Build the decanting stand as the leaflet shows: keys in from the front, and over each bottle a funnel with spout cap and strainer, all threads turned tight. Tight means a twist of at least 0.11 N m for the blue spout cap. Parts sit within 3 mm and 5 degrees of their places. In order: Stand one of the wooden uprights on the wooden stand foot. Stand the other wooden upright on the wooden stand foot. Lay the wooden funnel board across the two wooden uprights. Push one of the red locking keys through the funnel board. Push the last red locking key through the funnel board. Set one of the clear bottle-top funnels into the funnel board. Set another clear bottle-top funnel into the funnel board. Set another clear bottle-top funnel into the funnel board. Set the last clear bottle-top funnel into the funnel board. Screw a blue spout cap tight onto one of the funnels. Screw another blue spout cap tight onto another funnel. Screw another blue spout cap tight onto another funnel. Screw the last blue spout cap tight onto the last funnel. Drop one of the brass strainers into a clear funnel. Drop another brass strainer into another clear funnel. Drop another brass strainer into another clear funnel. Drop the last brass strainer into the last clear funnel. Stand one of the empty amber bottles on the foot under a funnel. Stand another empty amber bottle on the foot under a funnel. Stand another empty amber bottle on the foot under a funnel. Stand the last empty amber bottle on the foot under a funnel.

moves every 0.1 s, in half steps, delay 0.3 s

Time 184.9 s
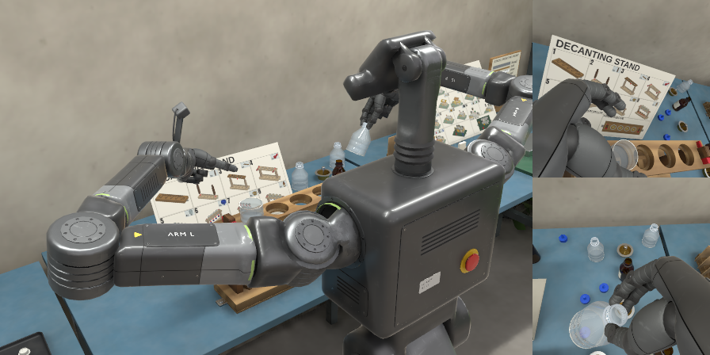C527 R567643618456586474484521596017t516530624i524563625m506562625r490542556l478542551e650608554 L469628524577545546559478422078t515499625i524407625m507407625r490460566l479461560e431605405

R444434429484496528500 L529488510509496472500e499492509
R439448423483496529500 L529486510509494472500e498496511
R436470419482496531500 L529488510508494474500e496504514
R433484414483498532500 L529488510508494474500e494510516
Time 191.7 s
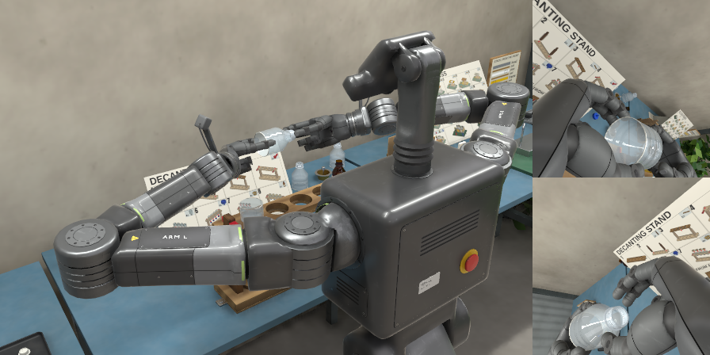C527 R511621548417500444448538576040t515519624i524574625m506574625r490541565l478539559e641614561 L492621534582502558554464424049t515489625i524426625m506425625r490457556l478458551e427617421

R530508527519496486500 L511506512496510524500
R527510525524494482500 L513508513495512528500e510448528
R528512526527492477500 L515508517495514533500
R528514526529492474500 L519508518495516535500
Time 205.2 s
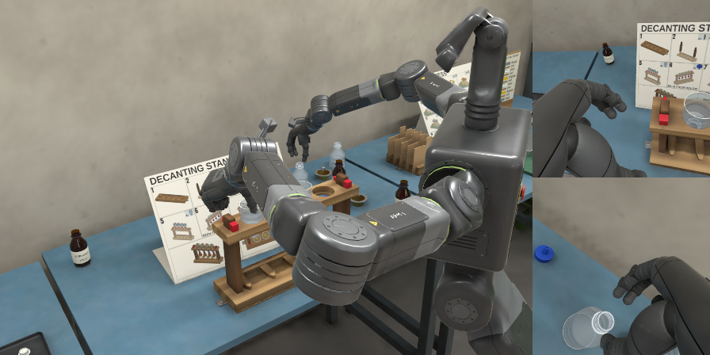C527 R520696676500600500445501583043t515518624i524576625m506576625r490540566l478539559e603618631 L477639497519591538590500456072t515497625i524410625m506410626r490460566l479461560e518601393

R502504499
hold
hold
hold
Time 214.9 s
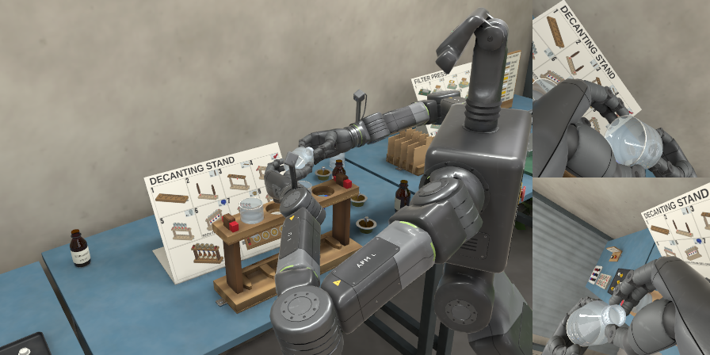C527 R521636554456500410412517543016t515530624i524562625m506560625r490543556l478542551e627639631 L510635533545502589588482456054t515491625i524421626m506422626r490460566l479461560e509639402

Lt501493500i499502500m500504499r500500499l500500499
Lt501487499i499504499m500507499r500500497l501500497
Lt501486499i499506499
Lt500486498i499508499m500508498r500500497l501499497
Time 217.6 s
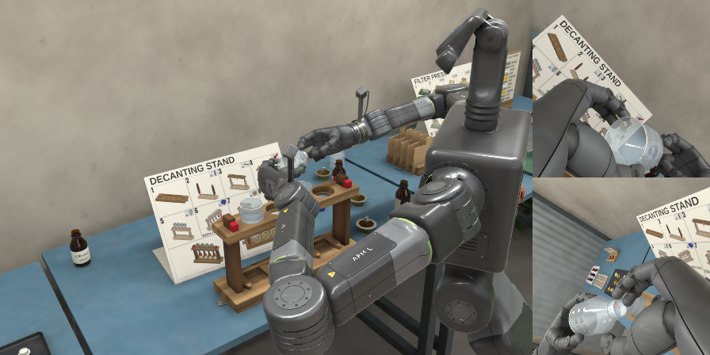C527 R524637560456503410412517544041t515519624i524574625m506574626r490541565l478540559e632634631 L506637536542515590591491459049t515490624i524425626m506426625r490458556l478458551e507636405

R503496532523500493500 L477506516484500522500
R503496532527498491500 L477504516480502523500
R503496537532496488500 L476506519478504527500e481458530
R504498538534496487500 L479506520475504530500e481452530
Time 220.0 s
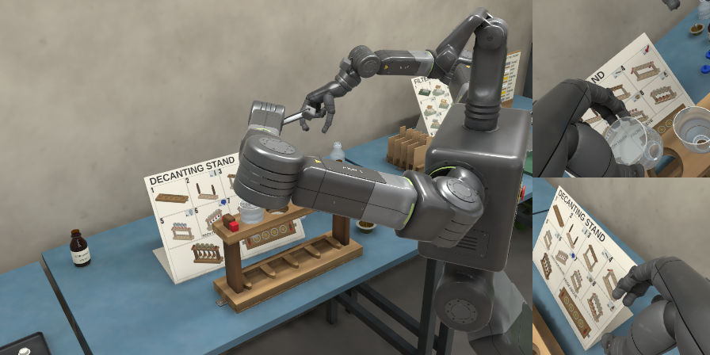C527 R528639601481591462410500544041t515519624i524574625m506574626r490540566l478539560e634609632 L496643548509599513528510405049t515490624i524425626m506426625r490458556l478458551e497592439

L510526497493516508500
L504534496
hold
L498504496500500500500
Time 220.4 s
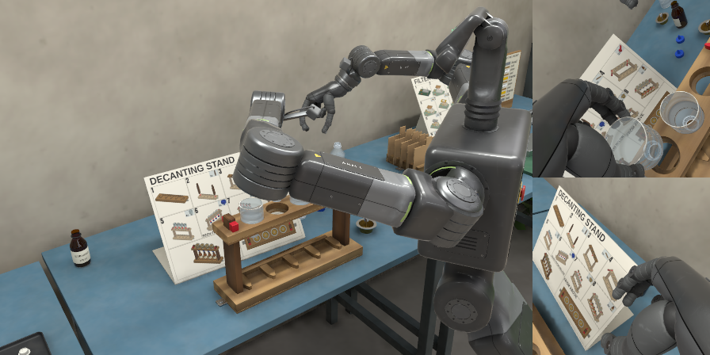C527 R528639601481591462410500544041t515519624i524574625m506574626r490540566l478539560e634609632 L499643547501600501507501400049t515490624i524425626m506426625r490458556l478458551e497591444

hold
hold
hold
hold
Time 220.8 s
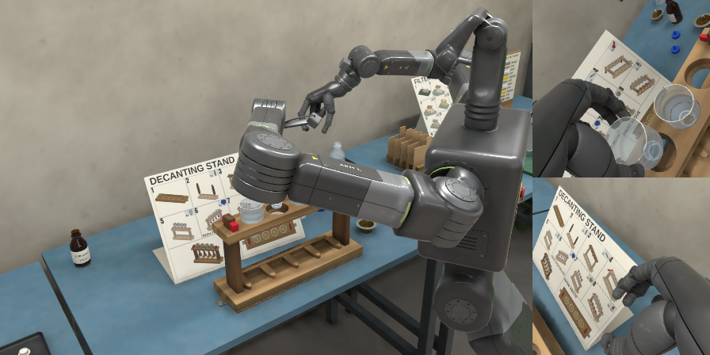C527 R528639601482591462410500544041t515519624i524574625m506574626r490540566l478539560e634609632 L499647547500600500506500400049t515490624i524425626m506426625r490458556l478458551e496593444

R501496493 L502496495
hold
hold
R501498497 L500498496
hold
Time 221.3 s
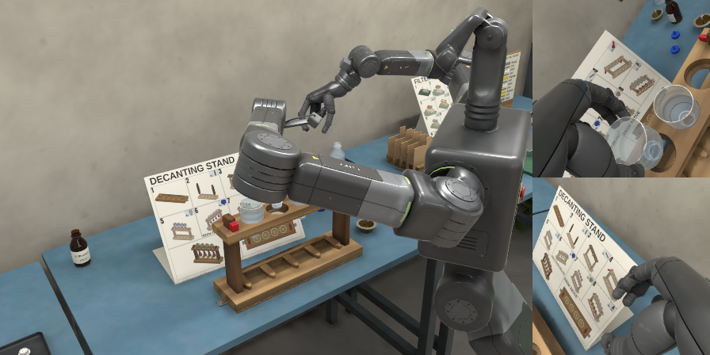C527 R528639601482591462410500544041t515519624i524574625m506574626r490540566l478539560e634609632 L499647547500600500506500400049t515490624i524425626m506426625r490458556l478458551e496593445

L501502497
L502514499
L502528499497500499500
L500536500
L500538500e496508511
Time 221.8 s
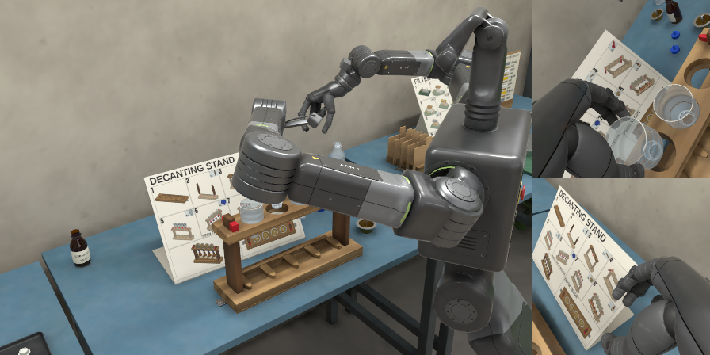C527 R528639601481591462410500544041t515519624i524574625m506574626r490540566l478539560e634609632 L499648547500600500506500400049t515490624i524425626m506426625r490458556l478458551e496593444

L500538500500500500500
L502536499
L501532497
L501526497
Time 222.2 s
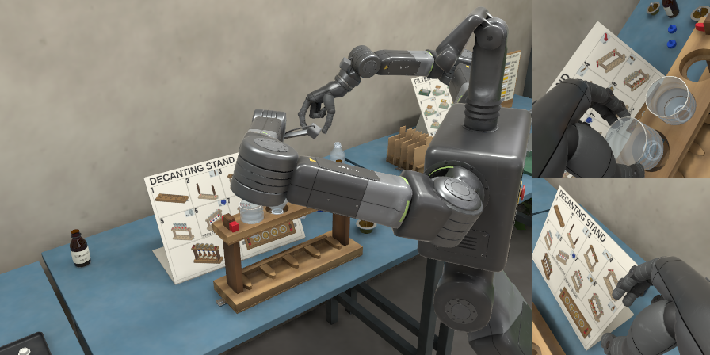C527 R528639601481591462410500544041t515519624i524574625m506574626r490540566l478539560e634609632 L499655547501600499506499400049t515490624i524425626m506426625r490458556l478458551e495595446

L501514497
hold
hold
Rt500498500i500502500m500502500 Lt501489499i499505499m500506498
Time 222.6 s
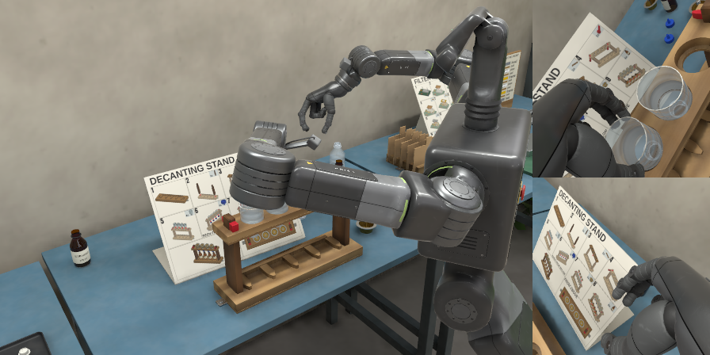C527 R528639601482591462410500544041t515519624i524574625m506574626r490540566l478539560e634609632 L499662548501600499506499400049t515490624i524425626m506426625r490458556l478458551e494597447

Lt500496500i500502500m500502500
Lt500501500i500499500m500499500
Lt500501500i500498500
Lt500501500i500498500m500498500
Lt500502500i500498500m500498500
Lt500504500i500493500m500493500r500501501l500501501
Lt500509500i500487500m500486500r500503503l500500503
Lt500509500i499486500m500485500r500502506l501502505
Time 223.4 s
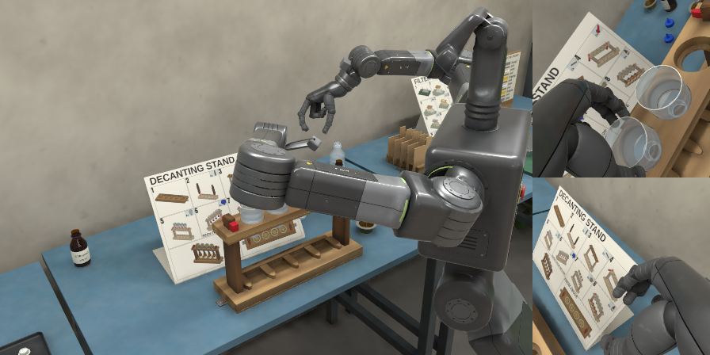C527 R528639601481591462410500544044t515517624i524576625m506576626r490540566l478539560e634609632 L499662548501600499506499400054t515492624i524423626m506424626r490458556l478458551e494598447

Lt500505500l500501503
Lt500499500r500500503l501502505
Lt500498500r500500502
R503498501 L500496496r500500502l501501503
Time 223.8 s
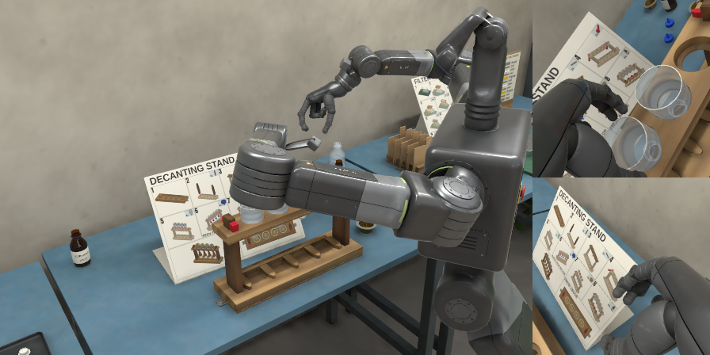C527 R528639601481591462410500544044t515517624i524576625m506576626r490540566l478539560e634609632 L499662548501600499506499400074t515500624i524411626m506411626r490460559l478459554e494598447

R507506519504502498500 L500480496r500500502l500500502
R510518542508506494500 L499464494500498500500r500500502
R515530566511510490500 L495452485501492497500r500500502
R520536584514512488500 L490452471504484494500
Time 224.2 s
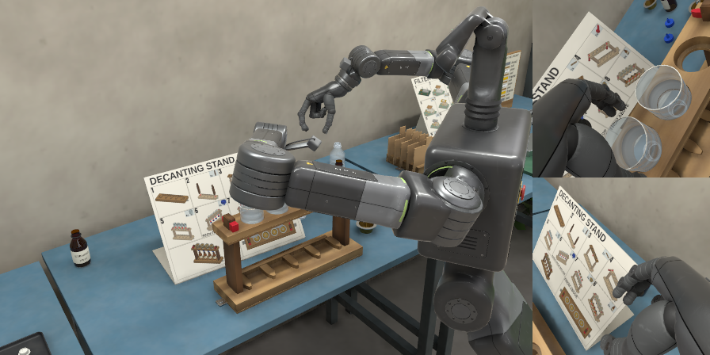C527 R528639601482591462410500544044t515517624i524576625m506576626r490540566l478539560e634609632 L499662548501600499506499400078t515500624i523407626m506407626r490460563l479461558e494598447

R523540591515512486500 L484464459505478493500e511486450
R523540591515512486500 L480476452507474492500e512490445
R523542594516512487500 L478484448508472489500e513496442
R522542597516514487500 L477484449508472489500e513500442
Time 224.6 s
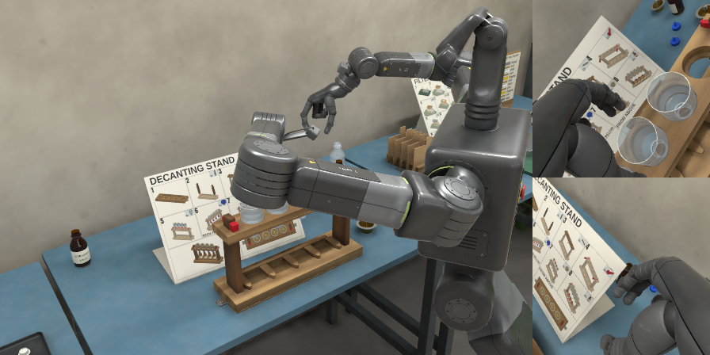C527 R531645615485594470413502550044t515517624i524576625m506576626r490540566l478539560e637611631 L498654545503600500512499401078t515500624i523407626m506406626r490460566l478461560e495595443

R522542597516514487500 L477486449506474490500e514502444
R522542597517512485500 L479486450506472490500
R522542597517512485500 L478486448506472490500
R523542594516514487500e489498501 L478486448506472490500
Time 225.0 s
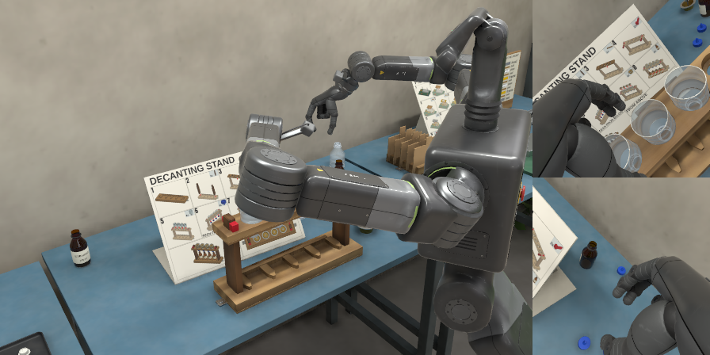C527 R536654635492598481418505557044t515517624i524576625m506576626r490540566l478539560e638614631 L494650536509599506531503405078t515500624i523407626m506406626r490460566l478461560e498594431

R523542594516514487500 L478486448506474490500
R521540595518512487500 L479486450506474490500
R522542597518512487500 L479484450506472490500
R523544598516514487500 L477486449506472490500
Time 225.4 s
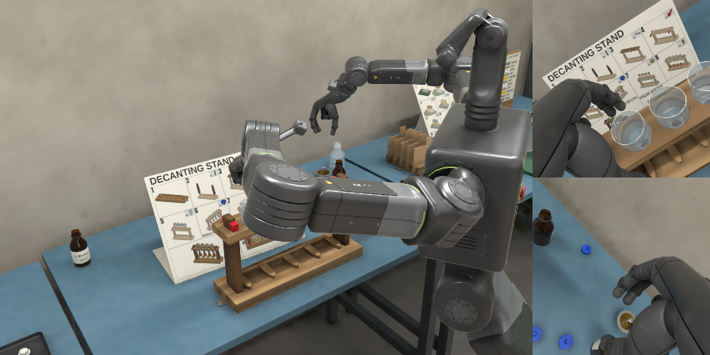C527 R540664656501600492425506565044t515517624i524576625m506576626r490540566l478539560e637614632 L490647526514598513549505413078t515500624i523407626m506406626r490460566l478461560e502595419

R522542597516514487500 L478486448506472490500e526510453
R520542597518512487500 L478486448508472489500e527512455
R519542596518512487500 L479486450506472490500e526512458
R522544597516512487500 L479486450507472492500e527514460
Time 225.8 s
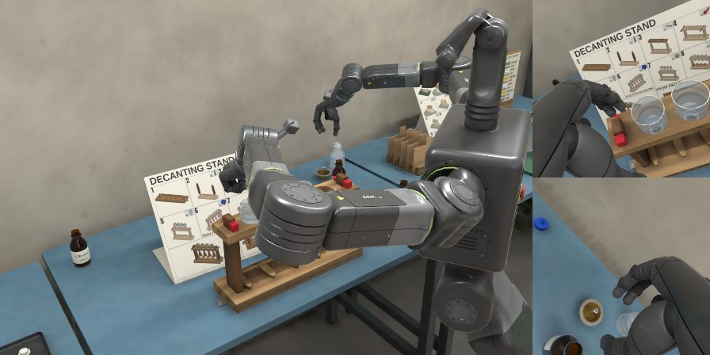C527 R545673677510599502431505572044t515517624i524576625m506576626r490540566l478539560e632615632 L485644516518596521566505425078t515500624i523407626m506406626r490460566l478461560e506598409

R519540591516512487500 L479486450507474492500
R518538585514512488500 L479486450506474490500
R514530567513510491500 L482486455506476490500
R509520549511506495500 L487488464505480493500
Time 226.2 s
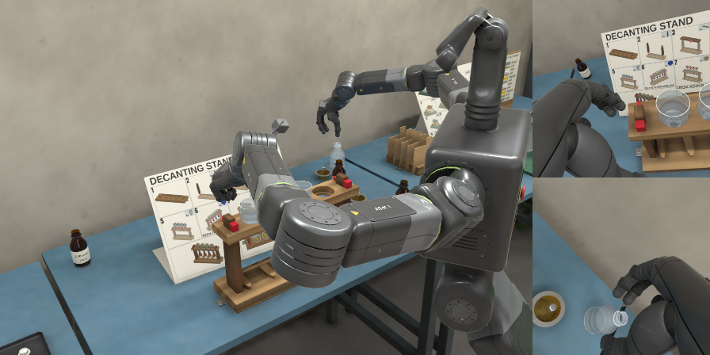C527 R550682697520597512438503579044t515517624i524576625m506576626r490540566l478539560e621617633 L481642506519594530580503440078t515500624i523407626m506406626r490460566l478461560e512601400

R504508525 L494492479
R502502508502502499500
L501498497500500500500
L502500499
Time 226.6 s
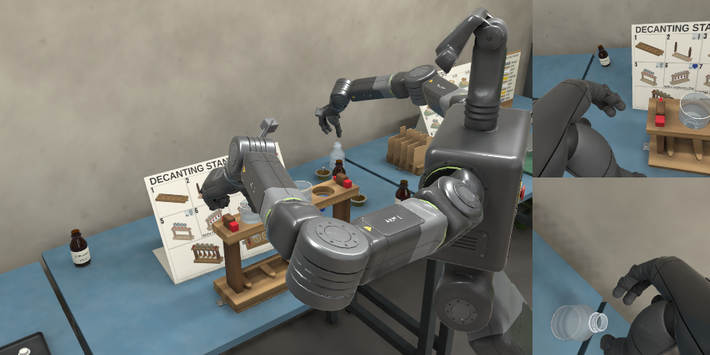C527 R553689712528594518444501583044t515517624i524576625m506576626r490540566l478539560e609622632 L477639498519591538589500454078t515500624i523407626m506406626r490460566l478461560e516604394

hold
hold
hold
R500496500
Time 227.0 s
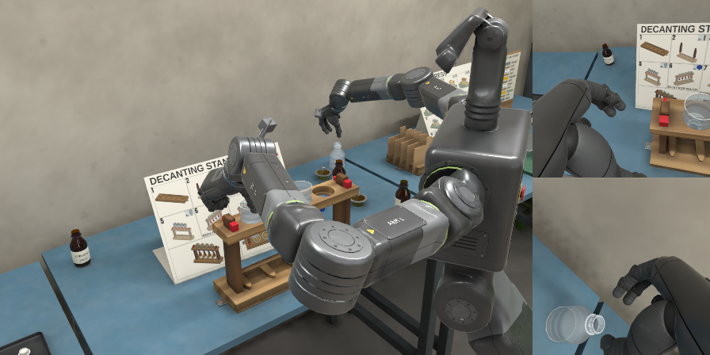C527 R553690714529594518445501583044t515517624i524576625m506576626r490540566l478539560e607623632 L477639497519591538590500456078t515500624i523407626m506406626r490460566l478461560e517605393

hold
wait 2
R507514501
R513532504
R517546507
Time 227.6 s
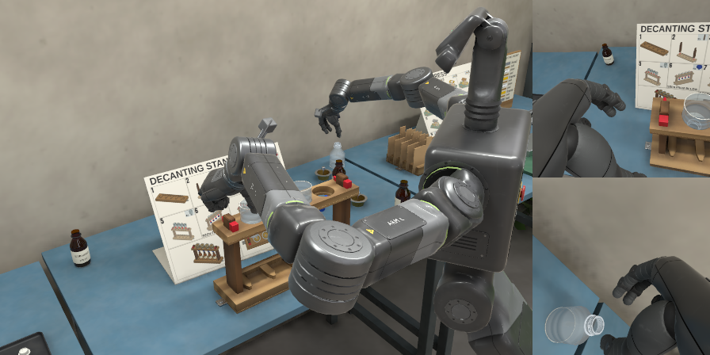C527 R553690714529594519445500583044t515517624i524576625m506576626r490540566l478539560e607623632 L477639497519591538590500455078t515500624i523407626m506406626r490460566l478461560e517605393

R515546508503498501500
R513540507
R512528505
R507514501
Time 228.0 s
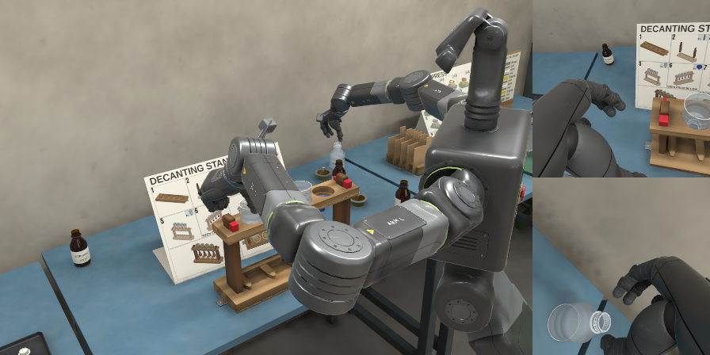C527 R555695715529594518445501583044t515517624i524576625m506576626r490540566l478539560e606626631 L477639497519591538590500455078t515500624i523407626m506406626r490460566l478461560e517605393

R504504498500500500500 L501498497
hold
hold
Rt500504500i500497500m500497500
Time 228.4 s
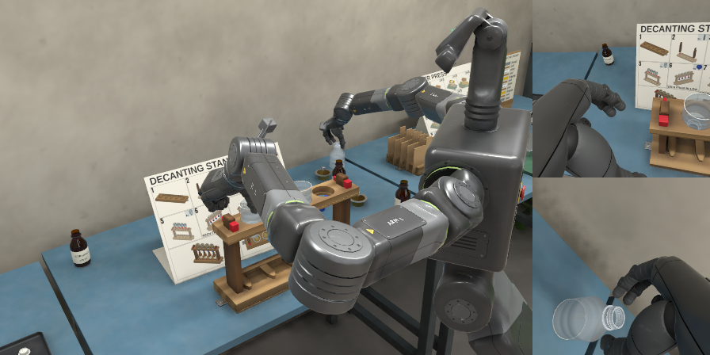C527 R557702716528594520444500583044t515517624i524576625m506576626r490540566l478539560e605630631 L477639497519591538590500455078t515500624i523407626m506406626r490460566l478461560e517605393

Rt500506500i500495500m500494500
Ri500495500
Rt500505500i500495500m500494500
Rt500504500i500495500m500494500
Rt500504500i500495500m500494500
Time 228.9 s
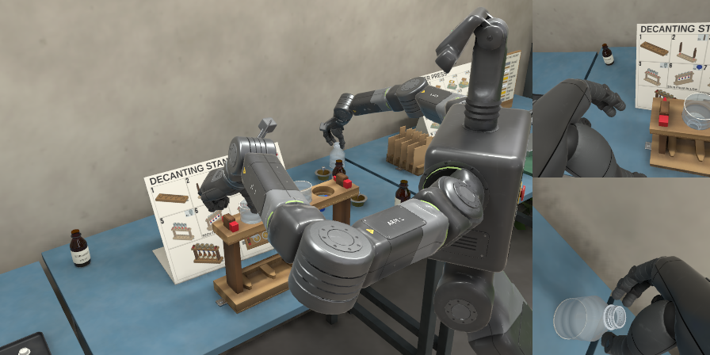C527 R557703716528594519444500583036t515521625i524573625m506572626r490540566l478539560e605630631 L477639497519591538590500455078t515500624i523407626m506406626r490460566l478461560e517605393

Rt500505500i500495500m500494500
Rt500505500i500495500m500494500
Rt500505500i500495500m500494500
Rt500500499i500494500m500499500
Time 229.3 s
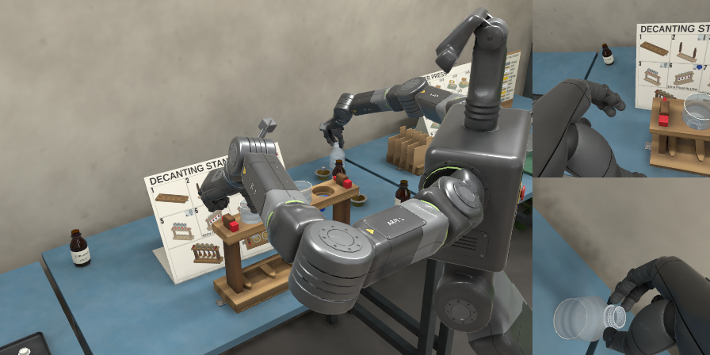C527 R557703716528594519444500583025t515526625i524567625m506565626r490540566l478539560e605630631 L477639497519591538590500455078t515500624i523407626m506406626r490460566l478461560e517605393

Rt500502500i500498500m500498499
Rt500508498i499498499m500496498r500500499l501500499
Rt501515496i499497498m500494497r500500497l501500497
Rt501513496i499496498
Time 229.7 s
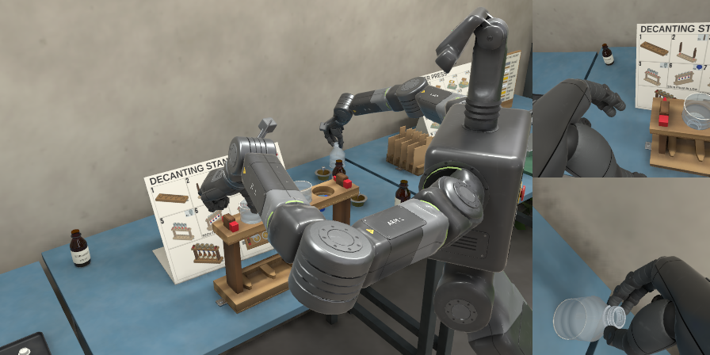C527 R557702716528594520444500583020t515527625i524562626m506562626r490540566l478539560e605630631 L477639497519591538590500455078t515500624i523407626m506406626r490460566l478461560e517605393

R500492500t501512497r500500497l501500497 L502498499502498499500
R499472498t501510498i499494499m500493498r500500497l501501497 L506498508507498492500
R498448492498500501500 L511498517515496486500
R495432471493500504500r500500497l500500498 L514498520520496481500
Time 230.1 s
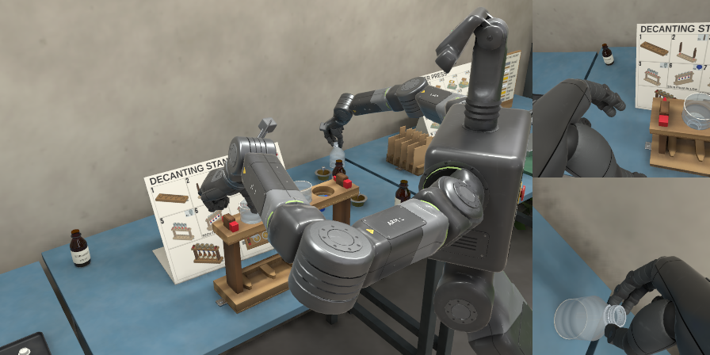C527 R557703716528594519444500583017t515530624i524562625m506561626r490540563l479539557e605630631 L477639497519591538590500456078t515500624i523407626m506406626r490460566l478461560e517605393

R487426448488500508500t500511497i499495498r500501497l500500498 L515496521520494481500
R482426428483500511500 L515496521520494481500
R479430419479498513500t501513496r500501498l500501498e551458503 L516496523520494481500e498502501
R476432416477498512500t501515496i499495498m499493497r500501498 L516500523521496480500e498504501
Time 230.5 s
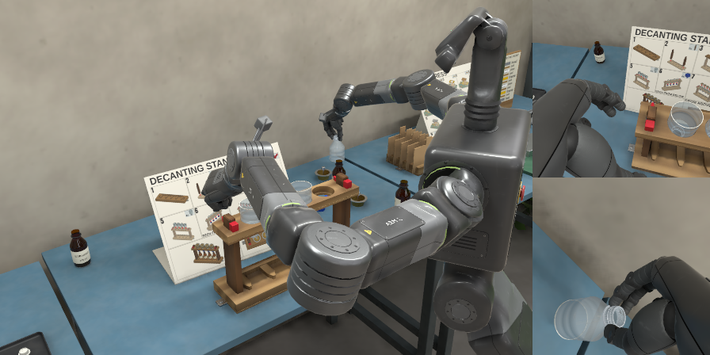C527 R556692713527595517444501583017t515529625i524562626m507561626r490540560l479539554e610625632 L479639502527584548590495458078t515500624i523407626m506406626r490460566l478461560e516606394

R475432414477498512500t501516495i499494498m499492496 L516498523522496482500
R474432412478498513500i499493498r500501499l500501499 L513500522520494481500
R477434413478498513500t501515496r500501499 L514500524520494481500
R475432414477498512500m500492497l500501499 L516498523520496481500
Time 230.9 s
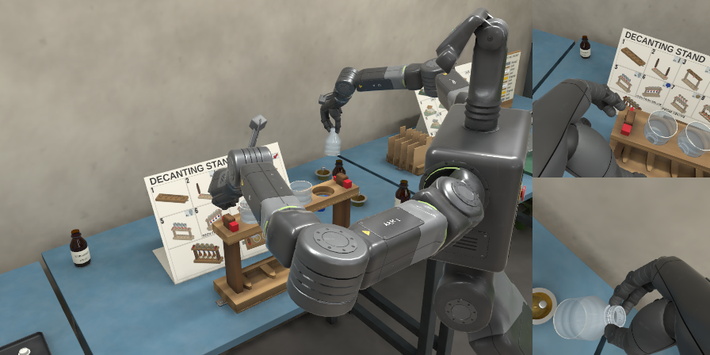C527 R551679697519598504443508582017t515530624i524562625m506561626r490541557l478540552e621616633 L483638507535572560591489460078t515500624i523407626m506406626r490460566l478461560e516606394

R475434414477498512500 L516498523521496480500
R475434414477498512500r499501499 L516498523521494480500
R476434416477498512500 L516500523520494481500
R474434417477498512500 L516500523520494481500
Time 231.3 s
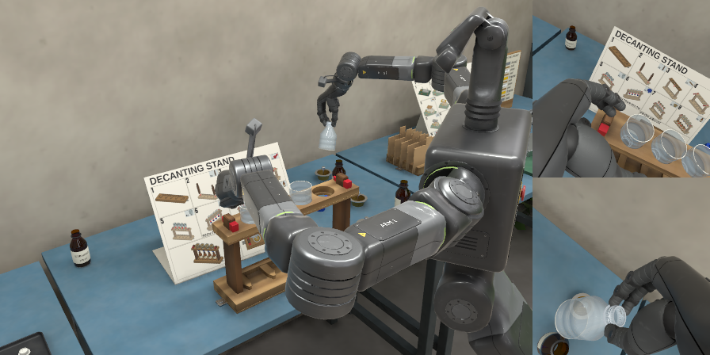C527 R546665679510599489441515579016t515530624i524562625m506561626r490542556l478541551e627613633 L486637513542557571590482461078t515500624i523407626m506406626r490460566l478461560e515608395

R475434414478498513500 L515500526520494481500
R475436414478498513500 L515500526521496483500
R475436414478498513500e501482497 L517500525522496482500
R475442414477498512500 L516500523520494481500
